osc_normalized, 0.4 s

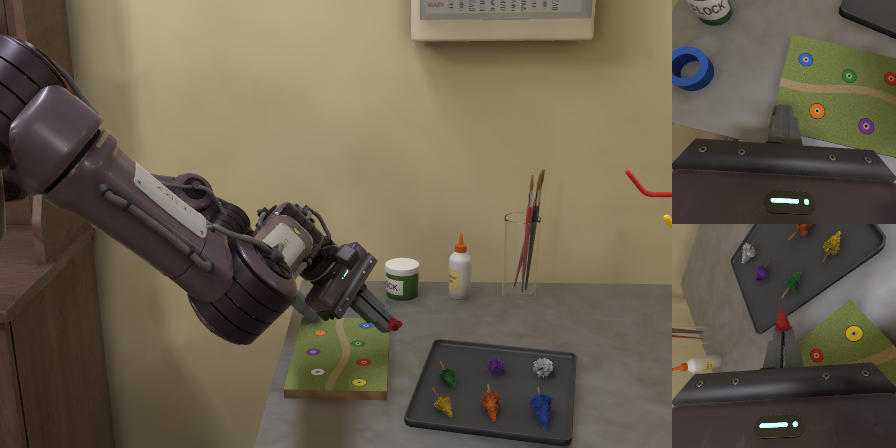R 641 -236 887, 50 -46 -74, -84 -5 -54, 2. L 688 -43 831, 46 -46 -76, -71 -71 0, 0. Camera -356 -998 1468, 72 62 -32, 65 -76 -2

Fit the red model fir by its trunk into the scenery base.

[-0.196, 0.146, 0.005, -0.444, 0.065, 0.105, 0.90, -0.001, 0.002, 0.000, 0.000, 0.000, 0.000, 1.00]
